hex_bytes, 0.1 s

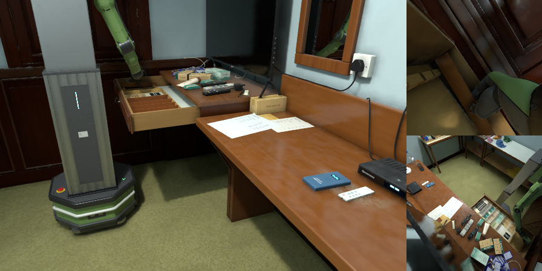R -494 496 2158, 11 81 57, -46 -47 75, 0, tips 15 40 124, 23 55 125, 6 55 125, -10 41 57. Base. Camera 1226, 0 39 92, 100 0 0

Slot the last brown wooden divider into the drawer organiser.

7D284079180082981AFFF800800800800800800800800800800800800800800800
